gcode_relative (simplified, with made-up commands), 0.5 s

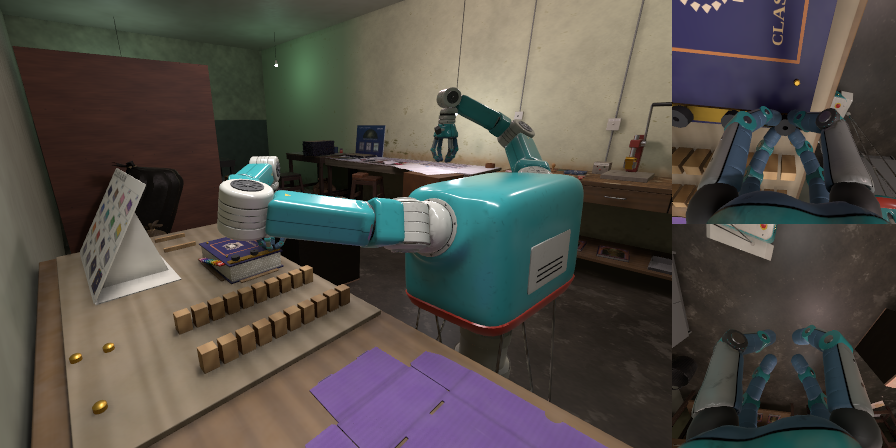R 389 -292 274, 0 -1 -100, 89 -46 0, 28, tips 0 -21 123, 21 0 123, 0 21 124, -21 0 123. L 428 411 82, -1 0 -100, 83 -56 -1, 15, tips 0 15 122, 13 0 122, 0 -13 122, -15 0 122. Base. Camera -369 755 410, 78 -56 -30, -59 -81 -1

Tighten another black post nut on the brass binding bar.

T1 G91 G1 X0.0 Y0.0 Z0.0 A0.0 B0.0 C0.0 S28.2
T2 G91 G1 X0.4 Y-0.1 Z-0.1 A-0.4 B0.1 C-7.0 S0.1
